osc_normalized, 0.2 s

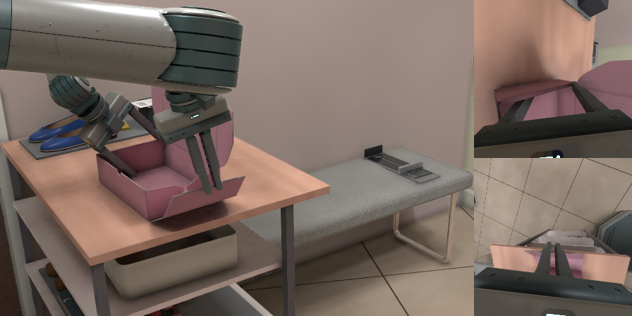R 595 -87 848, 21 0 -98, -98 5 -21, 11. L 572 288 795, 62 19 -76, 73 23 65, 98. Base. Camera 178 -1142 1331, 38 85 -36, 90 -42 -5

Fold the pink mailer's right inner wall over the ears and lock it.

[-0.020, 0.156, 0.107, 0.119, 0.055, -0.160, 0.83, 0.000, 0.000, 0.000, 0.000, 0.000, 0.000, -0.52, 0.000, 0.000, 0.000]
